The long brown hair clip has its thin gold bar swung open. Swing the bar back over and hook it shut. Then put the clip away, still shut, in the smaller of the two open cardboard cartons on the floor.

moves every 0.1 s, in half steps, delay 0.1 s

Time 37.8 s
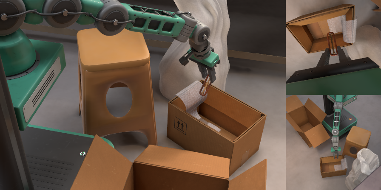C540 R567764590528593524429503571029e477660530

R498502500
R500508500e500506500
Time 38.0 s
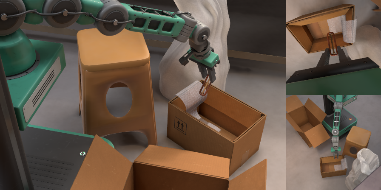C540 R567764590528593524429503571029e477660530

R500518500e500516500
R500528500e500528500
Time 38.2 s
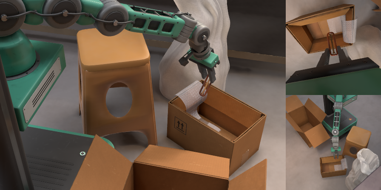C540 R567766590528593524429503571029e477661530

R500534500e500534500
R500544500e498550498
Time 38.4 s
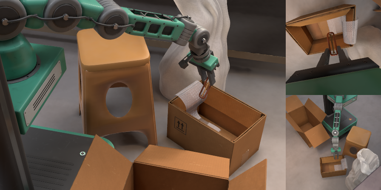C540 R567770590528593524429503571029e477665530

R500552500e496562498
R500556500e494572495
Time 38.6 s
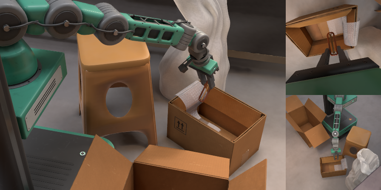C540 R567775590528593524429503571029e476672530

R500552500e496562498
R500548500e498556498
